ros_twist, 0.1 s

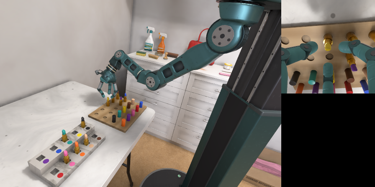R 475 -346 95, 0 0 -100, -91 -41 0, 41, tips 0 -28 153, 25 15 152, -25 14 153. Base. Camera 422 490 551, -15 -88 -46, -99 11 12

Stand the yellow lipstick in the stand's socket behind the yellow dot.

twist: {linear: {x: 0.003, y: -0.002, z: -0.087}, angular: {x: 0.00, y: 0.00, z: 0.00}}
gripper: {position: 0.030}
thumb: {thumb_x: 0.000, thumb_y: 0.000, thumb_z: 0.000}
index: {index_x: 0.000, index_y: 0.000, index_z: 0.000}
middle: {middle_x: 0.000, middle_y: 0.000, middle_z: 0.000}
cmd_vel: {linear: {x: 0.000, y: 0.000}, angular: {z: 0.00}}
